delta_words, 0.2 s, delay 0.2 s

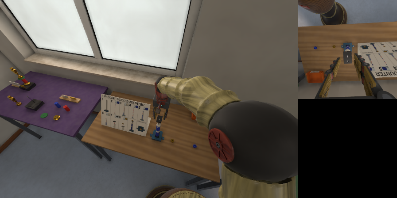R 74 665 417, 1 100 0, -96 1 27, 48. Camera 991, 0 76 64, 100 0 0

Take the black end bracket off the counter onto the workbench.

R down 26 near 1 tipaway 0 close 22
